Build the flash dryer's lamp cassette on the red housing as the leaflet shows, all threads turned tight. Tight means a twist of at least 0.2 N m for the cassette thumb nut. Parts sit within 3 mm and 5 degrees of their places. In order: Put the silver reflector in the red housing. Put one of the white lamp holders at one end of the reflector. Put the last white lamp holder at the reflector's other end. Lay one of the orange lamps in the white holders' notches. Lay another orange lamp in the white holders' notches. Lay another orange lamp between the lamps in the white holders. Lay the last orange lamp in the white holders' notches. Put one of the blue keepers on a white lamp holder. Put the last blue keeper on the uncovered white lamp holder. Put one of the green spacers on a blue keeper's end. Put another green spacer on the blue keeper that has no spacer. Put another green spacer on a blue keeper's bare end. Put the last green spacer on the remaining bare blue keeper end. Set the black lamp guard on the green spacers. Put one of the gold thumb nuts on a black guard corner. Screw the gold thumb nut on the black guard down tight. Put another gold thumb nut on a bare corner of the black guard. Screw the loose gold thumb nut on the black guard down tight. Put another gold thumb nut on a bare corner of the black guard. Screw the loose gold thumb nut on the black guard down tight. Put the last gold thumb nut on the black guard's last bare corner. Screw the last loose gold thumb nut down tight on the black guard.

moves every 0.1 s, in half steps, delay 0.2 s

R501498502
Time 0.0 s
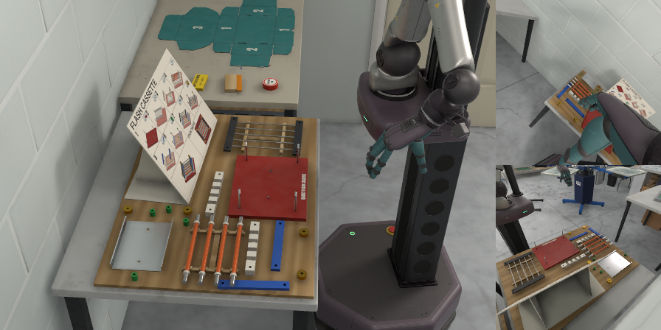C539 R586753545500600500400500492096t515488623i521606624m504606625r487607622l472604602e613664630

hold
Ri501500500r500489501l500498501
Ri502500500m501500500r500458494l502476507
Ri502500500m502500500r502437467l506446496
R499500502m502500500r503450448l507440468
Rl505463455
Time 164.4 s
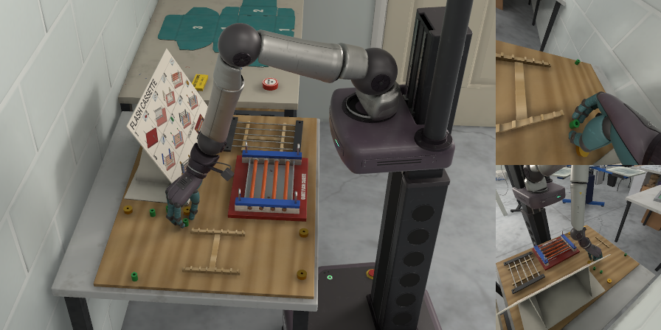C539 R457831590500600500423500436019t515530625i523564626m506564625r490540566l478539560e498697591

Rt500506500i500494500m500495500
Rt500501499i500499499m500495500
Rt501506498i499496498m500499499
Rt502514495i499492497m500496497r500500498l501500498
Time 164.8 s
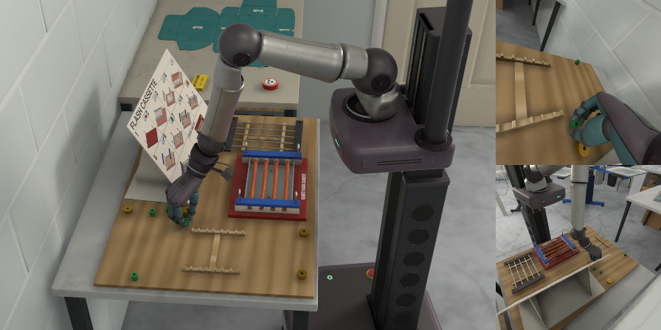C539 R457831590500600500423500436009t514535626i524559626m506558626r490540566l478539560e498697591

Rt503521493i498490497m499494496r500500497
Ri498490497r500500497l501500497
Ri498489496m500493497r500500497
Rm500493497r500500497l501500498
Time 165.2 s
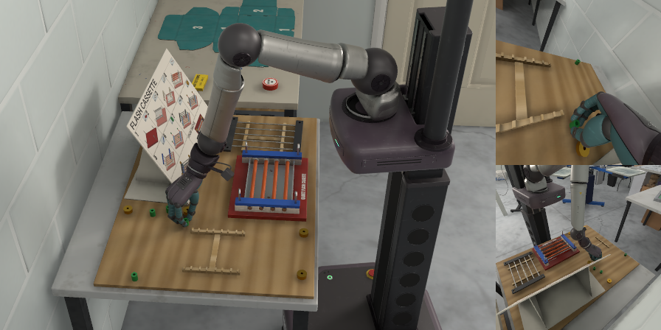C539 R458831590500600500423500436006t514538624i524559626m506557625r490540564l479539558e498697591

R502490499i497488496r500500497l501500498
R500472500t503518493r500500497l500500498
R509450504i497488496m500492497l500500498
R525428510m500492496r500501497l500500498
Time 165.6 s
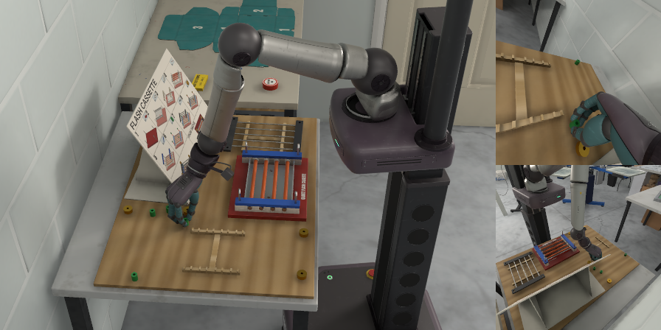C539 R458831590500600500423500437006t514538624i524559626m506557625r490540560l479539555e498696591

R553422519t503519493i497487495l500501498
R582424527
R605432533e539430506
R618442538r500501499l500501499e538438508
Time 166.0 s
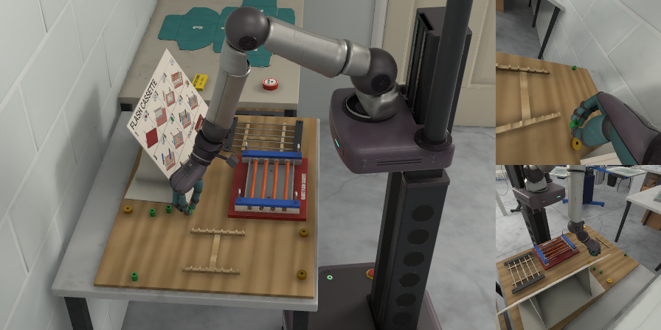C539 R463819592499600500423500436006t514538624i524559626m506557625r490541557l479540552e502687592

R623450539e534446509
R618460538499500498500e527458515
R603472534t504519492r499502499
R580486526
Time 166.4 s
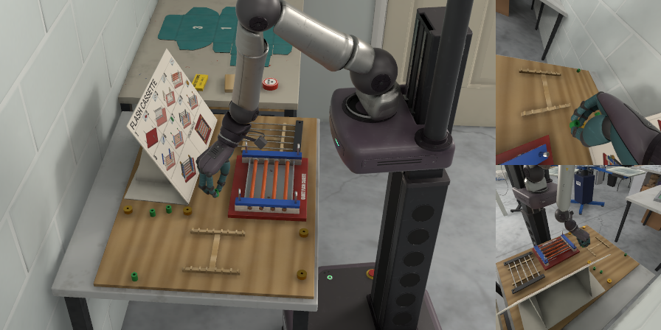C539 R482810598499600500423500437006t514538624i524559626m506557625r490542556l478541551e509675593

R552498517
hold
hold
hold
